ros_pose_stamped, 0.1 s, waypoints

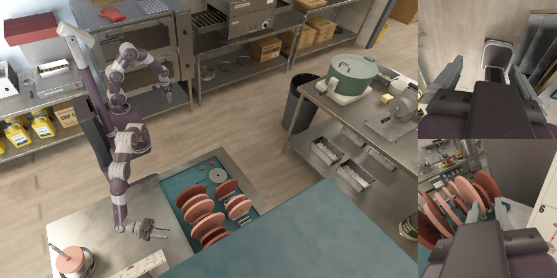R -13 -720 186, 78 -62 -10, -63 -77 -9, 30. L 396 186 229, 0 0 -100, 0 -100 0, 94. Base. Camera -65 -1229 1398, 33 58 -75, 87 -50 0
right_pose: {position: {x: -0.0126, y: -0.7197, z: 0.1862}, orientation: {x: 0.687, y: -0.275, z: 0.644, w: 0.194}}
right_gripper: {position: 0.0299}
left_pose: {position: {x: 0.3960, y: 0.1862, z: 0.2294}, orientation: {x: -1.000, y: 0.000, z: 0.000, w: 0.001}}
left_gripper: {position: 0.0940}
base: {forward: 0.0000, left: 0.0000, turn_left: 0.000}

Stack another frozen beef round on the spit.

right_pose: {position: {x: 0.0020, y: -0.7191, z: 0.1854}, orientation: {x: 0.740, y: -0.236, z: 0.611, w: 0.153}}
left_pose: {position: {x: 0.3958, y: 0.1862, z: 0.2295}, orientation: {x: -1.000, y: 0.000, z: 0.001, w: 0.000}}
base: {forward: -0.0006, left: -0.0003, turn_left: 0.000}
